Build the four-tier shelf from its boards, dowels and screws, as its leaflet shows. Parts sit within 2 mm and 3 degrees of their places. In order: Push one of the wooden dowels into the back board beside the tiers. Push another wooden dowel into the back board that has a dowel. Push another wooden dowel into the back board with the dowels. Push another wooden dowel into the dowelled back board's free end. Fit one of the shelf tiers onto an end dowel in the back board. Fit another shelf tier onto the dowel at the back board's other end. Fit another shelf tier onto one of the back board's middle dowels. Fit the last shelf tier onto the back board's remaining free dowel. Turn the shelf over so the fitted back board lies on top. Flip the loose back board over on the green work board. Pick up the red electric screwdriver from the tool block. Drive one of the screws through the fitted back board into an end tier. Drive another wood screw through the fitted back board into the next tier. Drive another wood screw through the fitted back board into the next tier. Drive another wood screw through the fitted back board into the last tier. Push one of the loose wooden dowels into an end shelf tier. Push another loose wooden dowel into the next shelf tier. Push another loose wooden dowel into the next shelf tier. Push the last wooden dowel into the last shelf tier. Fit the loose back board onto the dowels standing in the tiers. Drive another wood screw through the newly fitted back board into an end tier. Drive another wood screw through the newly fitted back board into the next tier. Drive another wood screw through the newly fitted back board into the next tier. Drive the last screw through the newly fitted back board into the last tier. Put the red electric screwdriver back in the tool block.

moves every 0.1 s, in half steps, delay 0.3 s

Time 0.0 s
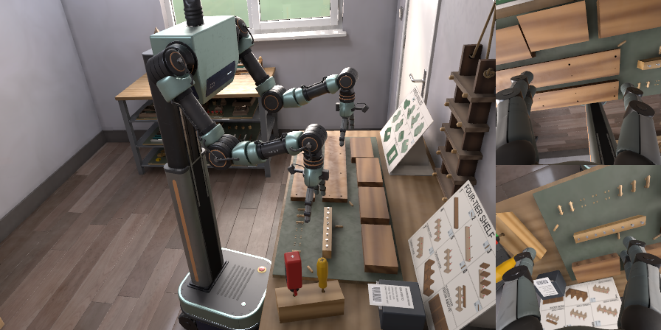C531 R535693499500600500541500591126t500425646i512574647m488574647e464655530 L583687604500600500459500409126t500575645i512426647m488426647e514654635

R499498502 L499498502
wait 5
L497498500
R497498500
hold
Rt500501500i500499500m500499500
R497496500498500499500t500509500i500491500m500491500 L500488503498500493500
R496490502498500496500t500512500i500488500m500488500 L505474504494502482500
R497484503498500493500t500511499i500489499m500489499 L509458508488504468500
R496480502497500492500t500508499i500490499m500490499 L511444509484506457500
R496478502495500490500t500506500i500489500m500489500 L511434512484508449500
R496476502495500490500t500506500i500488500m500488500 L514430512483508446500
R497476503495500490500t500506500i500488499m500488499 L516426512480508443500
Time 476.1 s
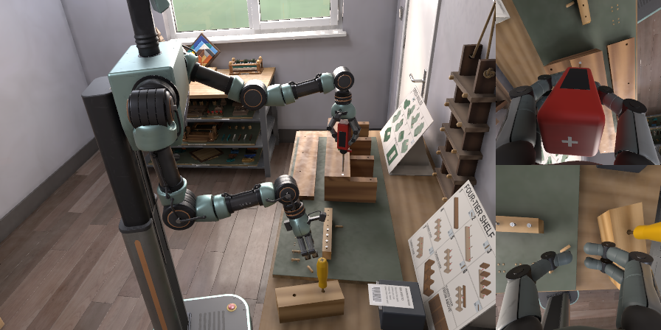C531 R529723473523596487481491402015t500483630i512515631m488516631e437670475 L574676573503600496414505551035t500525644i512472646m488473646e493627581

R498540509516534519500
R496540507509522511500
R497538503
R496524502
R497506500
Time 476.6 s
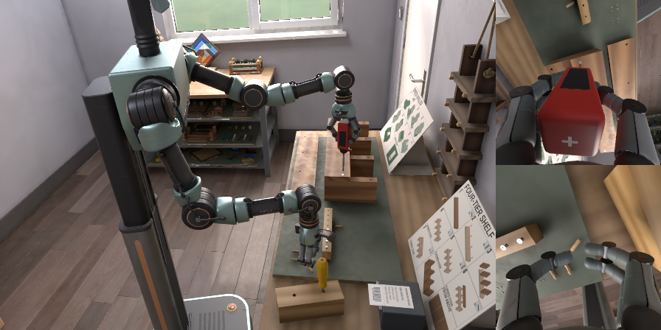C531 R529734477500600499447499415015t500483630i512516631m488515630e450668472 L574676573503600496414505551035t500525644i512472646m488473646e493627581

R497498500500500500500
hold
hold
hold
hold
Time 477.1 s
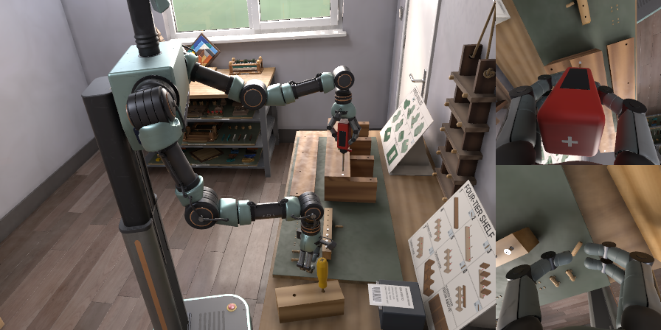C531 R529738477500600500446500416015t500483630i512516631m488515630e450668472 L574676573503600496414505551035t500525644i512472646m488473646e493627581

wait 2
R498504499
R500512497
R502518494501498498500
R502518494
R501518496
R500518497
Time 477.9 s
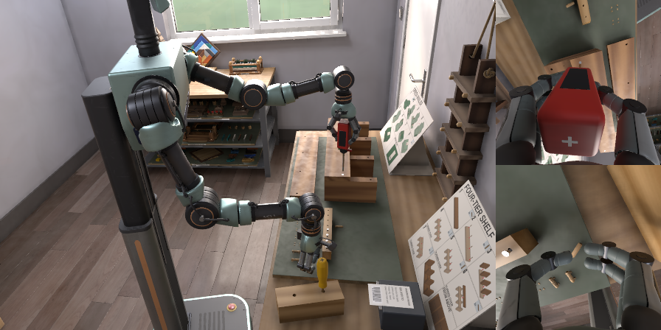C531 R529740477500600500446500416015t500483630i512516631m488515630e451668472 L574676573503600496414505551035t500525644i512472646m488473646e493627581

R500514497
R498512499
R500508500
R497506500
hold
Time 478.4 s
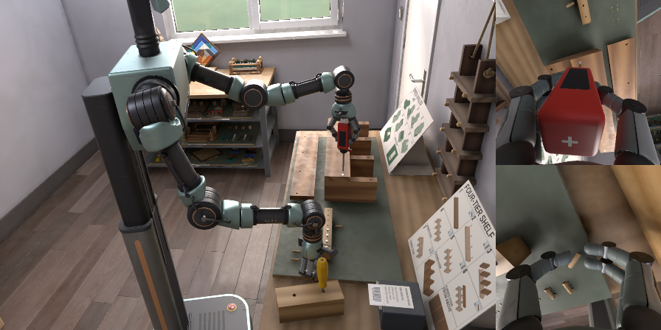C531 R530745476500600500446500416015t500483630i512516631m488515630e452668471 L574676573503600496414505551035t500525644i512472646m488473646e493627581

hold
hold
Rt500503500i500497500m500497500
Rt500505500i500495500m500496500
Rm500496500
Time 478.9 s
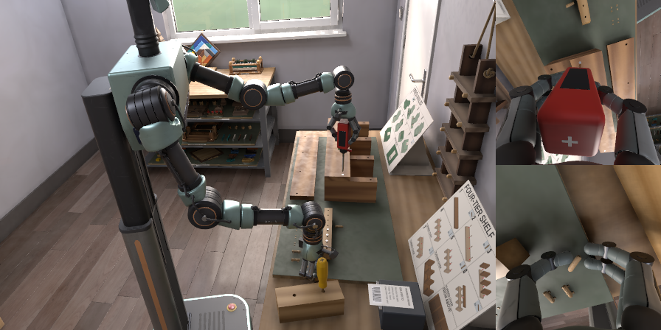C531 R530746476500600500446500416015t500484629i512516630m488515630e453668471 L574676573503600496414505551035t500525644i512472646m488473646e493627581

Rt500504500i500495500m500496500
Rt500503500i500495500m500496500
Rt500503500m500496500
Rt500503500i500495500m500496500
Rt500504500i500496500m500496500
